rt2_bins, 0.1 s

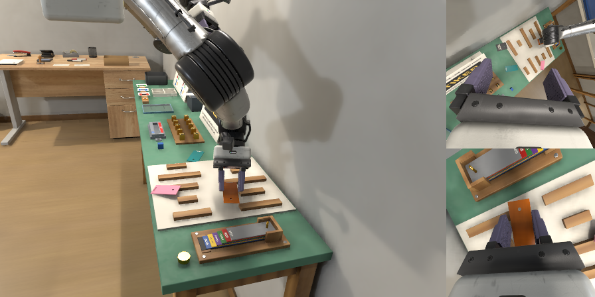R 322 -353 46, -15 -57 -80, -97 25 0, 39. L 362 36 372, 29 -61 -74, -67 -68 30, 94. Base. Camera 84 -975 465, 29 86 -42, 95 -29 6

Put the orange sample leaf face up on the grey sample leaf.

0 130 120 130 128 128 155 176 128 128 128 128 128 128 0 128 128 128
